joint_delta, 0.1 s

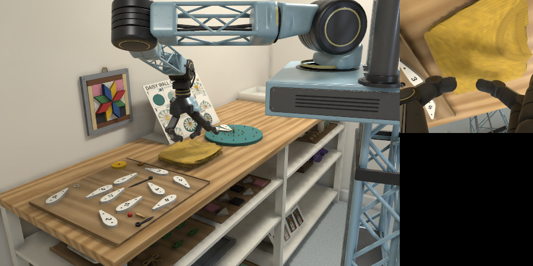R joints -29 86 -67 114 94 67 43, 583 -216 99, -3 0 -100, -61 -79 2, 32, tips 0 -29 158, 30 123 159, 0 27 160, -30 125 157. Torso joints 737. Base. Camera 4 1023 583, 37 -87 -32, -93 -38 -3

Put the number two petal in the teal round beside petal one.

R430492515524509487535501t500500500i500502498m500500500r500500500 T506 B500500500
